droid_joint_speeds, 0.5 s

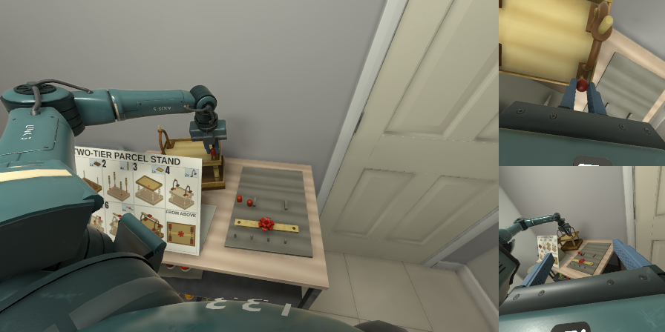R joints 1 27 37 133 -69 83 -26, 343 -234 1201, 45 89 -7, 88 -45 -12, 110. L joints 102 73 -111 94 -101 73 64, 485 469 1011, 20 17 -97, 65 -76 0, 21. Torso joints 470. Base. Head 34 40. Camera 99 48 1407, 63 43 -65, 56 -83 0

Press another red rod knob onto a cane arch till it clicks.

[0.00, 0.00, 0.00, 0.00, 0.00, 0.00, 0.00, 0.00, -0.08, -0.04, -0.02, -0.07, -0.04, -0.10, 0.00, 1.00, 0.000, 0.000, 0.000, 0.000, 0.00, 0.00]
